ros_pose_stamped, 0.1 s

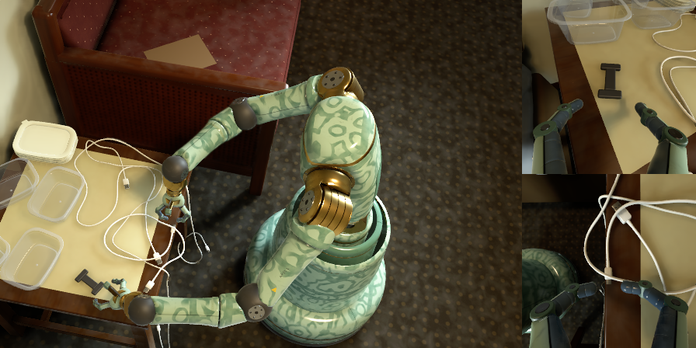R 455 131 45, -3 40 -92, 100 7 0, 21, tips 0 -16 84, 0 16 85. L 567 350 47, 69 -33 -64, -43 -90 0, 52, tips 0 32 96, 0 -31 97. Camera 254 769 1447, 0 -51 -86, -98 -17 10
right_pose: {position: {x: 0.4552, y: 0.1306, z: 0.0446}, orientation: {x: -0.668, y: -0.715, z: -0.140, w: 0.151}}
right_gripper: {position: 0.0210}
right_thumb: {thumb_x: 0.0000, thumb_y: -0.0162, thumb_z: 0.0843}
right_index: {index_x: 0.0000, index_y: 0.0157, index_z: 0.0845}
left_pose: {position: {x: 0.5673, y: 0.3504, z: 0.0468}, orientation: {x: 0.884, y: -0.200, z: 0.412, w: 0.095}}
left_gripper: {position: 0.0523}
left_thumb: {thumb_x: 0.0000, thumb_y: 0.0319, thumb_z: 0.0961}
left_index: {index_x: 0.0000, index_y: -0.0313, index_z: 0.0966}

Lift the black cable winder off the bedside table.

right_pose: {position: {x: 0.4524, y: 0.1482, z: 0.0207}, orientation: {x: -0.668, y: -0.715, z: -0.139, w: 0.151}}
right_gripper: {position: 0.0212}
right_thumb: {thumb_x: 0.0000, thumb_y: -0.0159, thumb_z: 0.0846}
right_index: {index_x: 0.0000, index_y: 0.0159, index_z: 0.0846}
left_pose: {position: {x: 0.5777, y: 0.3451, z: 0.0327}, orientation: {x: 0.885, y: -0.194, z: 0.412, w: 0.093}}
left_gripper: {position: 0.0526}
left_thumb: {thumb_x: 0.0000, thumb_y: 0.0317, thumb_z: 0.0959}
left_index: {index_x: 0.0000, index_y: -0.0316, index_z: 0.0966}
